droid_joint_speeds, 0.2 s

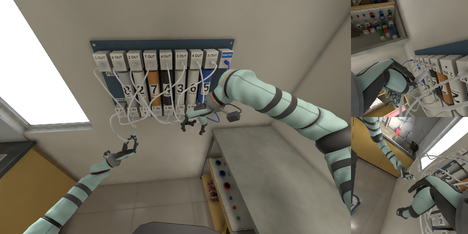R joints 74 49 -48 111 123 -86 23, 390 -33 1195, -8 2 -100, 20 98 0, 32, tips 12 8 104, 13 69 105, 6 37 62. L joints 2 37 -15 90 -32 55 -106, 461 245 1050, 61 -26 75, -18 88 45, 0, tips 13 -31 104, 18 -46 105, 3 -40 105. Torso joints 360. Base. Head 4 38. Camera 93 7 1502, 77 5 -64, 7 -100 0

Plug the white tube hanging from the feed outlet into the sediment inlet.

[0.00, 0.00, 0.00, 0.01, 0.00, 0.00, 0.00, 0.60, 0.000, 0.000, 0.000, 0.000, 0.000, 0.000, 0.000, 0.000, 0.000, 0.54, -0.74, 0.05, -0.83, -0.19, 0.64, -1.01, 1.00, 0.000, 0.000, 0.000, 0.000, 0.000, 0.000, 0.000, 0.000, 0.000, 0.000, 0.000, 0.000, 0.00, 0.00, 0.00]
